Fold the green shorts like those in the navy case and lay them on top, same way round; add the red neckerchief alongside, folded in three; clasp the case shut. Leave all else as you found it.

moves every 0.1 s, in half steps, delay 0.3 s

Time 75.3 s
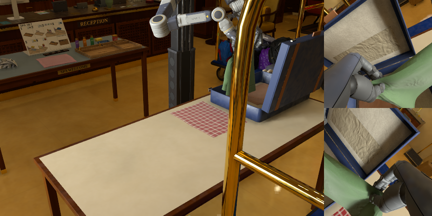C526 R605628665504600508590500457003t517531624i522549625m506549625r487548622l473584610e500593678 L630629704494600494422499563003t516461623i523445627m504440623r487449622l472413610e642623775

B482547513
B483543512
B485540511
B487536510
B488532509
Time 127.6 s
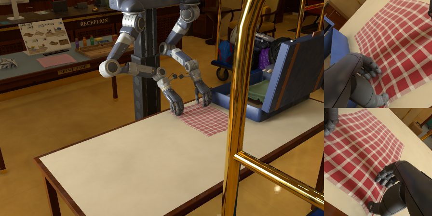C526 R521716679502600501570499428045t514517624i521577626m504577625r488578622l472579610e433644664 L560716705502600500445501584045t515483624i521423625m504423625r488423622l472421609e510657796

Rt501500500 L498508502
hold
Rt501504500i500494499m500496500r500496500l500497500 Lt501495500i500504500m500505500r500504500l500503500
Rt501505500r500495500 L501506504t501494500i500505500r500505500l500504500
Ri500494500m500496500r500495500l500497500 Lm500506500r500505500l500504500
R502506500t501505500i500496500m500496500r500495500l500496500 Lt500494499i500504500m500506499r500505500l500504500
Rt500505500i500496500m500496500r500494500 Lt500494499i500504500m500506499r500505500l500505500
R500504500i500495500m500496500r500495500l500496500 Li500504500m500505500r500505500
Rt501506500i500495500m500496500r500494500l500496500 L500504500t500496500i500505500m500504500r500505500l500505500
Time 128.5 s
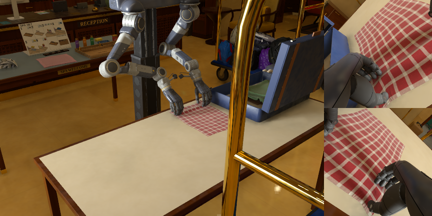C526 R521716679502600501570500429038t515519624i521571625m504573625r488573622l472576610e433644664 L560716706502600501445500584038t515481625i521428625m504428626r488427622l472424609e510657796

Rt501506500i500495500m500496500r500494500l500495500 Lt500496500m500504500r500505500l500505500
Rt501506500i500495500m500496500r500494500l500495500 L500506502t500496500i500505500m500505500r500505500l500505500
Rt500506500i500495500m500496500r500494500l500494500 Lt501495500i500505500m500504500r500505500l500506500
Rt500507500i500495500m500496501r500494500l500494500 Li500505500m500505500r500505500l501506500
Rt500507500i500494500m500496501r500494500l500494500 L500508502t501495500i500505500m500505500r500505500l501506500
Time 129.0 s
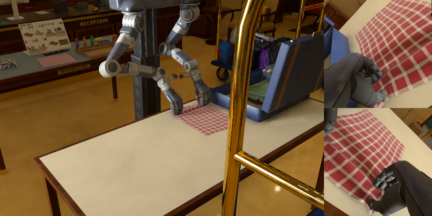C526 R521716679502600502570500429028t515522625i521564625m504566625r488564622l472569610e433644664 L560716705502600500445501584025t514476624i521434625m504436625r488435622l472432609e510657797

Rt500507500i500494500m500495500r500494500l500494500 Lt500494500i500505500m500505500r500505500l500506500
Rt500507500i500494500m500494500r500494500l501494500 Li500505500m500505500r500505500l500506500
Rt500508499i500493499m500494499r500494499l501494500 L500506500t500493500i500505500m500505500r500505500l500506500
Rt500508499i500493499m500494500r500494499l500494499 Lt501492500i500506500m500505500r500505500l500506500
Rt500505499i500494498m500494499l500494499 Lt501492500i500506500m500505500r500506500l500506500
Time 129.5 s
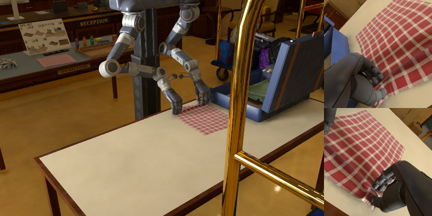C526 R521716679502600501570499429013t515530625i521556626m504560626r488554622l472560610e433644664 L560716706502600500445501584015t515472625i521441625m504444625r488443622l472441610e510657797

Rt500503499m500495500l500495500 Lt501491499i500506499m500505500r500505500
Ri500499500m500494500 Lt501489499i500506498m500504500
R500504500m500494499 L502506502t501493498i500502499m500501499
Rt502520494i499493497m500496497 Lt502478493i499509497m501505497
Rt504535486i498484493m500493495 Lt504465484i498516493m501510495
